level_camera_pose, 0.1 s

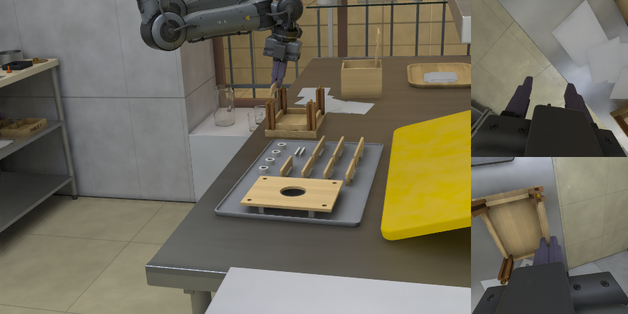R 89 392 1668, -21 98 6, -94 -22 28, 5. L 135 382 2065, 0 100 1, 40 0 -92, 56. Base. Camera 523, -2 34 94, 100 7 0
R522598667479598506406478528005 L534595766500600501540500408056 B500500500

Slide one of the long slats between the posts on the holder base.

R522599667479598506406478528000
